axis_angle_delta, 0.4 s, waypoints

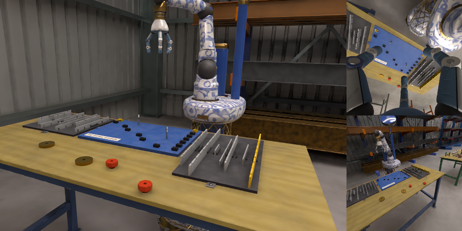R 264 -201 1243, 0 0 -100, 0 100 0, 97, tips 0 -61 147, 47 27 147, -47 27 147. Base. Camera 1396 363 1207, -90 -38 -23, -39 92 3

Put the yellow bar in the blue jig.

position: 0.1 0.0 0.0; gripper: 6.6; thumb: 0.0 1.4 0.0; index: -1.6 -0.9 0.0; middle: 1.6 -0.9 0.0
base: 0.0 0.0 0.0
